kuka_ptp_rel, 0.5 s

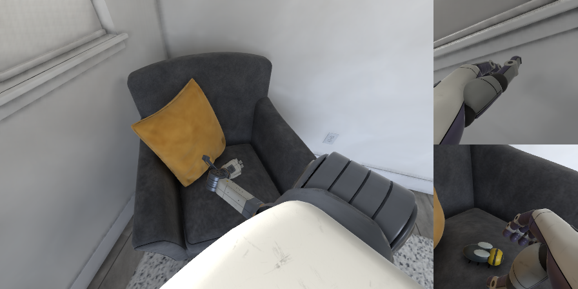R joints -3 12 -3 81 -45 -73 124, 447 -452 615, 38 -29 -88, -19 -96 23, 64, tips 15 7 125, 21 87 125, 4 86 125, -12 87 122, -27 87 110. L joints -3 53 3 129 1 -77 79, 520 441 972, 54 10 -83, -56 -70 -45, 17, tips 69 -88 86, 30 -116 117, 6 -124 124, -19 -116 119, -43 -99 102. Torso joints 678. Base. Head -43 49. Camera 107 -53 1387, 49 -45 -75, -68 -73 0

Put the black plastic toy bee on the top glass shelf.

R: PTP_REL {A1 8.91, A2 0.77, A3 0.11, A4 -19.18, A5 -2.03, A6 8.13, A7 6.99}
R: GRIP(64.8)
L: PTP_REL {A1 -0.15, A2 0.02, A3 0.14, A4 0.04, A5 0.03, A6 0.06, A7 0.02}
L: GRIP(16.5)
